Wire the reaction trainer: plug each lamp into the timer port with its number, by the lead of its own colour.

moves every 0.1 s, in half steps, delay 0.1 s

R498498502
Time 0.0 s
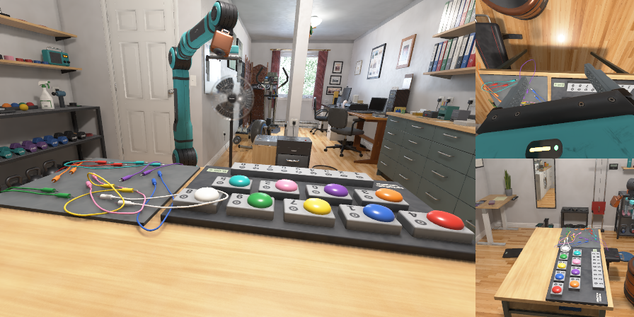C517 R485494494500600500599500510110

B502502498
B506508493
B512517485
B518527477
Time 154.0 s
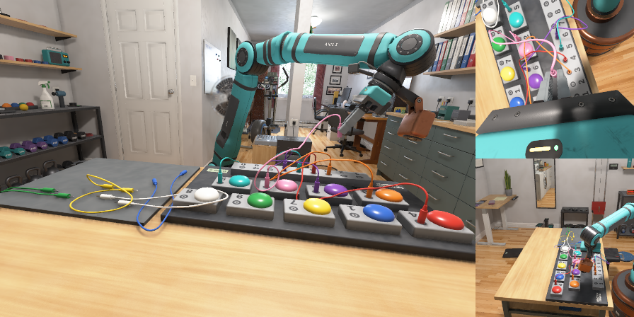C517 R577529406444582513523500597010

R572606504
R540596503
R518572501
R506542502
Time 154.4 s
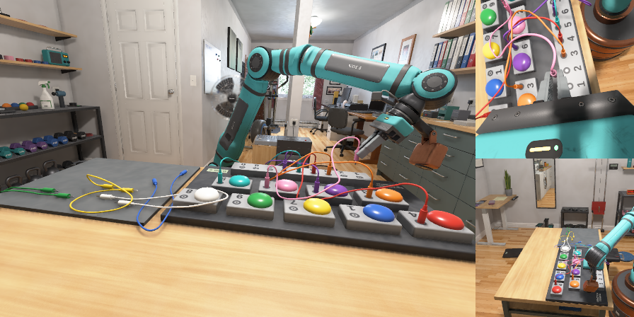C517 R587546406439579510516500599010

R502520502
hold
hold
hold
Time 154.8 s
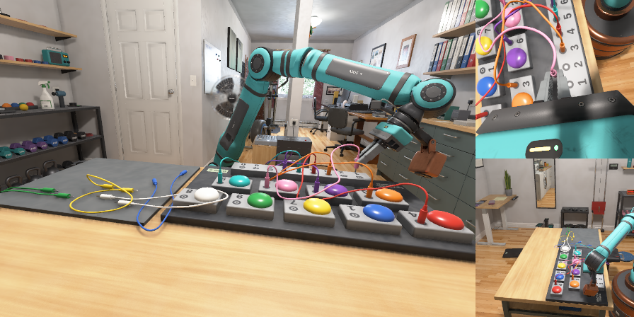C517 R588549406440579510516500599010

hold
hold
hold
R498496502
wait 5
R492502514
R487506526
R479512539502500502500
R477516543
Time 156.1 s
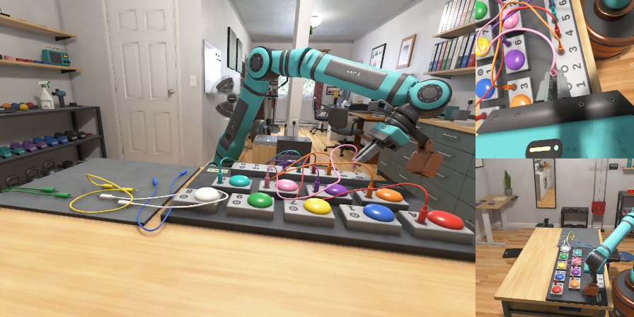C517 R586550409439579510516500599010

R481518535
R489518524
R494516512
R498516504
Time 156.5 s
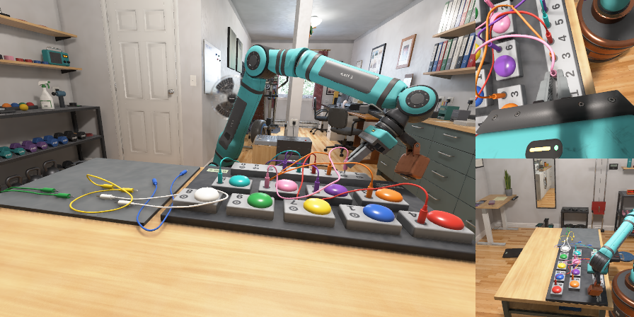C517 R584553414439578511516500599010

R500514502
R500512502
R500508502
hold
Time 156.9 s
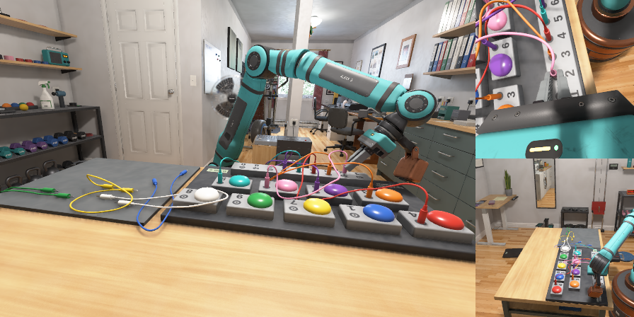C517 R584556414439578511516500599010

hold
R498502502
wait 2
R498508502
R498514502
R498522502
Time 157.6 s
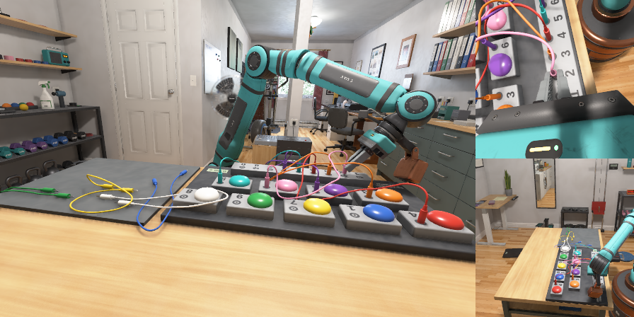C517 R584557414439578511516499599010

R496522504
R496526504
R496526502
hold
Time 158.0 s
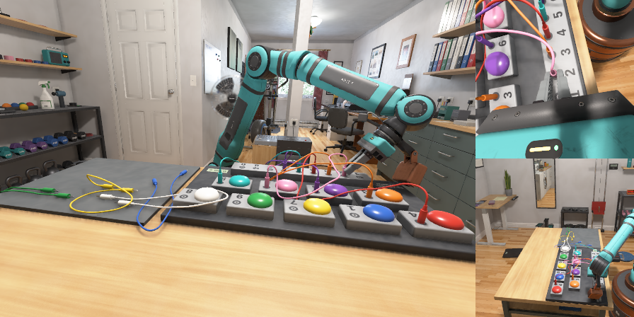C517 R584558414438578510516500599010

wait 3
R496506504
R498496504
R498494504
hold
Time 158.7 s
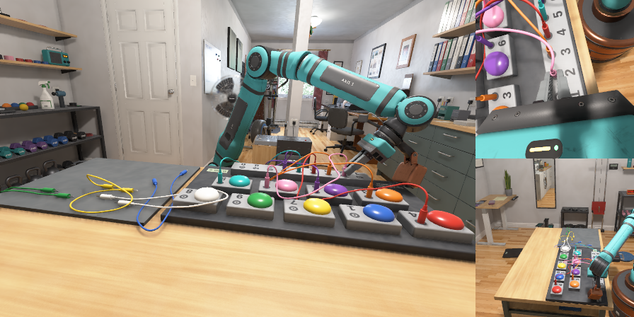C517 R584559414438578511516500599010

hold
R498494504500500500514
R500494502
R506486502
